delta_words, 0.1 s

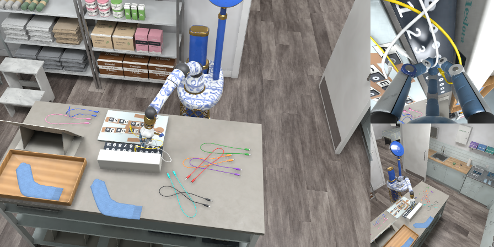R -229 1702 1261, -20 96 -21, -68 -29 -67, 0, tips 0 -4 148, 5 5 149, -6 5 148. Base. Camera 1796, 1 76 65, 100 -1 0

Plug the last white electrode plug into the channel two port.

R up 7 tipaway 0 open 45t500529479i466479468m534479469 B500500500
